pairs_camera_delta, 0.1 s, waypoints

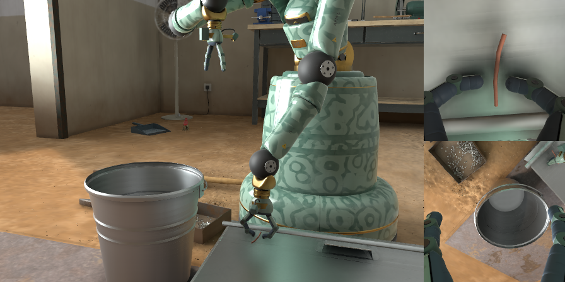R 7 -193 967, 0 98 20, 45 18 -87, 83, tips 0 -50 96, 0 49 97. L 107 224 844, -6 99 8, -90 -9 43, 16, tips 0 14 84, 0 -13 85. Camera 520, 0 -98 -20

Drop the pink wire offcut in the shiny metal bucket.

R: position x=+0 y=+0 z=+0 | L: position x=+0 y=+3 z=+0 rotation rx=-0.6 ry=-0.1 rz=+0.4 thumb thumb_x=+0 thumb_y=+0 thumb_z=+0 index index_x=+0 index_y=+0 index_z=+0
